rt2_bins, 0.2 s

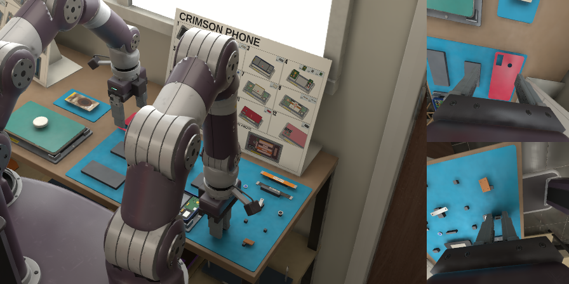R 357 -150 20, 0 0 -100, -100 1 0, 20. L 525 217 68, 0 0 -100, 100 -2 0, 78. Base. Camera -397 -586 1066, 63 38 -67, 52 -85 1

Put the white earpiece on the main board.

0 129 128 128 128 128 128 212 128 128 128 128 128 128 43 128 128 128
